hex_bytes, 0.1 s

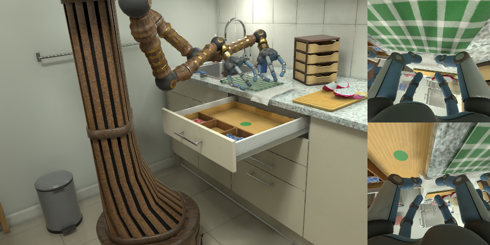R 317 445 1695, 52 75 -42, 82 -57 -1, 55, tips 0 -37 179, 37 0 179, 0 37 179, -37 0 179. L 486 445 1801, 16 75 -64, 35 57 75, 55, tips 0 37 179, 37 0 179, 0 -37 179, -37 0 179. Base. Camera 1413, -3 35 93, 100 8 0

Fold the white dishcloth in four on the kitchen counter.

8088057D0800800800B7F80080080080080080080080080080080080080A7FB7CC800800800B7F800800800800800800800800800800800800800800800
